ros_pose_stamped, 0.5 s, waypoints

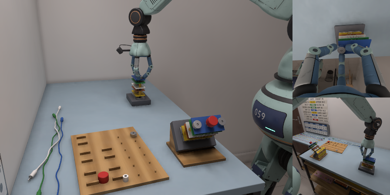R 425 -430 135, 0 -1 -100, -55 -83 0, 24, tips 0 -20 146, 16 12 147, -16 11 146. Base. Camera 708 654 405, -26 -91 -32, -96 28 0
pose: {position: {x: 0.4246, y: -0.4298, z: 0.1353}, orientation: {x: 0.957, y: -0.289, z: 0.002, w: 0.002}}
gripper: {position: 0.0240}
thumb: {thumb_x: 0.0000, thumb_y: -0.0204, thumb_z: 0.1463}
index: {index_x: 0.0161, index_y: 0.0119, index_z: 0.1467}
middle: {middle_x: -0.0160, middle_y: 0.0113, middle_z: 0.1465}
base: {forward: 0.0000, left: 0.0000, turn_left: 0.000}

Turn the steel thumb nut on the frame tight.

pose: {position: {x: 0.4245, y: -0.4298, z: 0.1347}, orientation: {x: 0.993, y: -0.118, z: 0.003, w: 0.002}}
gripper: {position: 0.0273}
thumb: {thumb_x: 0.0000, thumb_y: -0.0216, thumb_z: 0.1463}
index: {index_x: 0.0183, index_y: 0.0108, index_z: 0.1467}
middle: {middle_x: -0.0185, middle_y: 0.0111, middle_z: 0.1464}
